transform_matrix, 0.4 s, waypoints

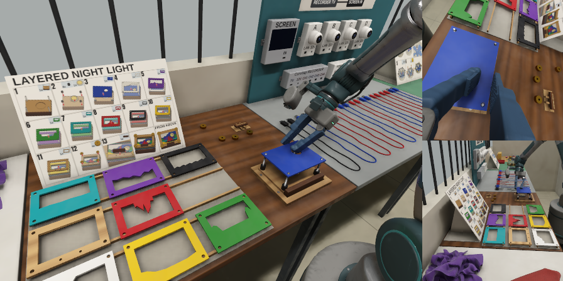R 450 20 83, -8 62 -78, 97 24 9, 25. Base. Camera -65 399 503, 78 -21 -59, -22 -97 5
matrix: -0.245 0.966 -0.081 0.450 0.743 0.241 0.624 0.020 0.622 0.093 -0.777 0.083; gripper: 0.025
base: 0.000 0.000 0.000

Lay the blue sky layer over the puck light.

matrix: -0.245 0.966 -0.082 0.450 0.744 0.241 0.623 0.020 0.622 0.092 -0.778 0.069; gripper: 0.000
